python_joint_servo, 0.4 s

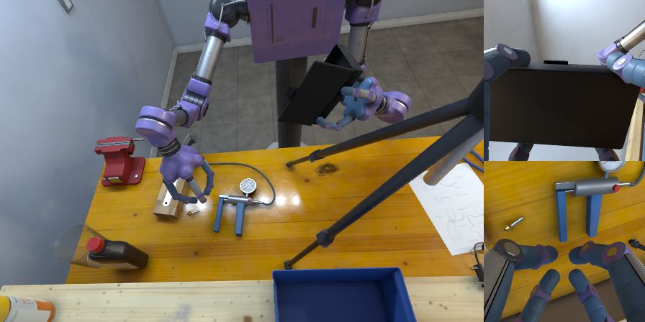R joints 42 27 91 98 -145 34, 692 -384 151, 35 21 -91, 78 47 41, 28, tips 0 -26 178, 22 0 178, 0 22 178, -22 0 177. L joints 11 -2 115 133 -81 10, 511 21 352, 10 -86 51, -68 -43 -60, 142, tips 0 83 180, 78 10 180, -4 -79 180, -81 -8 179. Camera 1064 -162 895, -54 -9 -84, 4 99 -14
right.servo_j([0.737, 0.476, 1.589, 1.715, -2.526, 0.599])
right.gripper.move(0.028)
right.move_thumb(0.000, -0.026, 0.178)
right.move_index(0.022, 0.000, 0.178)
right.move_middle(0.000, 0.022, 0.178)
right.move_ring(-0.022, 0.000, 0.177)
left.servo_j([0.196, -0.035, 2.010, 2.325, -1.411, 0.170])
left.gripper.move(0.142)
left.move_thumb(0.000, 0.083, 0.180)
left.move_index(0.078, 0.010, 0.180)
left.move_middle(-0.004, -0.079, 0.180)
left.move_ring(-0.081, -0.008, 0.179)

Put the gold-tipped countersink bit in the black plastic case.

right.servo_j([0.672, 0.486, 1.650, 1.566, -2.545, 1.070])
right.gripper.move(0.034)
right.move_thumb(0.000, -0.027, 0.179)
right.move_index(0.027, 0.000, 0.179)
right.move_middle(0.000, 0.027, 0.178)
right.move_ring(-0.026, 0.000, 0.179)
left.servo_j([0.200, -0.038, 2.004, 2.333, -1.421, 0.172])
left.gripper.move(0.128)
left.move_thumb(0.000, 0.063, 0.179)
left.move_index(0.049, 0.000, 0.177)
left.move_middle(0.002, -0.048, 0.177)
left.move_ring(-0.047, -0.002, 0.176)
